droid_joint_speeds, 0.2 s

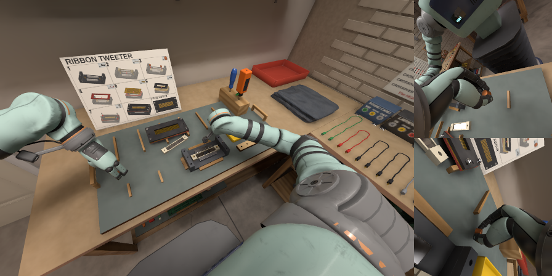R joints 29 58 -29 120 55 -111 82, 483 -340 34, 0 -36 -93, 99 -12 4, 4, tips 13 28 104, 13 51 105, 6 38 53. L joints 81 48 -66 98 152 -100 -47, 404 69 126, 0 0 -100, 79 61 0, 8, tips 13 -29 104, 18 -50 105, 4 -49 105. Torso joints 236. Base. Camera 133 -44 516, 52 -37 -77, -51 -86 7

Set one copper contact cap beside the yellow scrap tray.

[0.20, -0.25, -0.33, -0.06, -0.18, -0.74, 0.13, 1.00, 0.000, 0.000, 0.000, 0.000, 0.000, 0.000, 0.000, 0.000, 0.000, 0.00, 0.00, 0.00, 0.00, 0.00, 0.00, 0.00, 1.00, 0.000, 0.000, 0.000, 0.000, 0.000, 0.000, 0.000, 0.000, 0.000, 0.000, 0.000, 0.000, 0.00]
